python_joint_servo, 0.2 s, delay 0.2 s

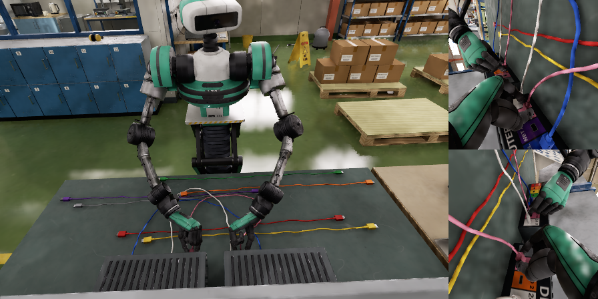R joints 33 23 -40 71 67 -31 -88, 615 -86 43, 68 0 -73, 13 98 12, 2, tips 13 35 123, 16 60 125, 7 45 63, -10 43 56, -22 42 51. L joints 43 21 -46 62 73 -42 -109, 630 81 45, 71 -3 -70, 17 98 13, 1, tips 21 -37 123, 16 -60 125, 7 -45 63, -10 -43 56, -22 -42 51. Torso joints 337. Base. Camera 1079 38 795, -81 0 -59, 2 100 -3
right.servo_j([0.581, 0.404, -0.699, 1.244, 1.177, -0.541, -1.536])
right.gripper.move(0.002)
right.move_thumb(0.013, 0.035, 0.123)
right.move_index(0.016, 0.060, 0.125)
right.move_middle(0.007, 0.045, 0.063)
right.move_ring(-0.010, 0.043, 0.056)
right.move_little(-0.022, 0.042, 0.051)
left.servo_j([0.752, 0.367, -0.804, 1.086, 1.276, -0.729, -1.896])
left.gripper.move(0.001)
left.move_thumb(0.021, -0.037, 0.123)
left.move_index(0.016, -0.060, 0.125)
left.move_middle(0.007, -0.045, 0.063)
left.move_ring(-0.010, -0.043, 0.056)
left.move_little(-0.022, -0.042, 0.051)
torso.move(0.337)
base.move(0.000, 0.000, 0.000)

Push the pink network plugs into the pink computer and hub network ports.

right.servo_j([0.562, 0.418, -0.699, 1.278, 1.156, -0.540, -1.510])
right.gripper.move(0.000)
right.move_thumb(0.015, 0.046, 0.120)
right.move_index(0.018, 0.046, 0.120)
right.move_middle(0.007, 0.045, 0.062)
right.move_ring(-0.010, 0.042, 0.056)
left.servo_j([0.791, 0.325, -0.795, 0.986, 1.312, -0.736, -1.977])
left.gripper.move(0.000)
left.move_thumb(0.018, -0.064, 0.111)
left.move_index(0.021, -0.031, 0.111)
